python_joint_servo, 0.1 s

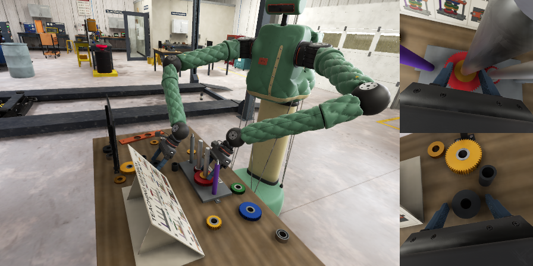R joints 79 25 -114 81 -140 63 105, 936 -128 774, 56 -24 -79, -38 -92 0, 85. L joints 80 41 -112 100 -143 38 64, 849 135 817, 56 -26 -79, -43 -90 0, 60. Torso joints 758. Base. Camera 1469 635 1395, -67 -60 -43, -69 72 6
right.servo_j([1.382, 0.431, -1.992, 1.421, -2.446, 1.101, 1.826])
right.gripper.move(0.085)
left.servo_j([1.391, 0.714, -1.948, 1.741, -2.489, 0.671, 1.112])
left.gripper.move(0.060)
torso.move(0.758)
base.move(0.000, 0.000, 0.000)

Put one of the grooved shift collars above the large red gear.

right.gripper.move(0.050)
left.servo_j([1.391, 0.714, -1.948, 1.741, -2.489, 0.670, 1.112])
left.gripper.move(0.065)
